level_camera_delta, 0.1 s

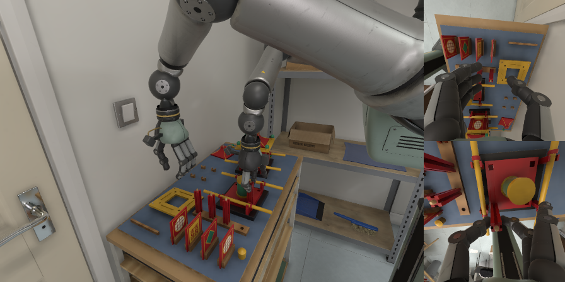R 110 433 623, 2 100 4, 51 -5 86, 11, tips 0 -13 143, 23 84 143, 0 16 146, -23 84 143. L -121 307 548, 0 100 0, -86 0 50, 45, tips 0 32 145, 23 -30 147, 0 -30 147, -23 -30 147. Base. Camera 556, -2 39 92, 100 5 0

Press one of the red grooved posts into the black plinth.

R500498500500500500499t500499500i500501499m500498500r500500500 L499500500500500500501t500499500i500500500m500500500r500500500 B500500500
